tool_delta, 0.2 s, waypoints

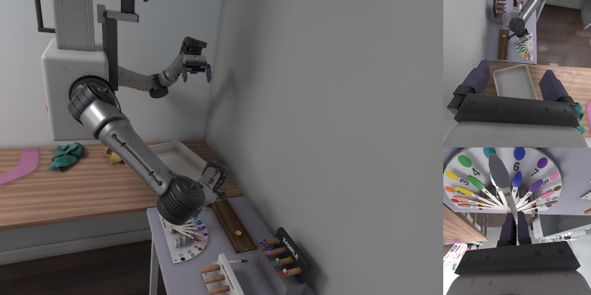R -6 722 870, -34 88 -32, 69 0 -72, 7. L -60 308 1252, 26 60 -76, -95 4 -30, 94. Base. Camera 1614, 6 45 89, 99 -14 0

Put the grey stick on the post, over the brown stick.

R482501509523501544493 L500500500
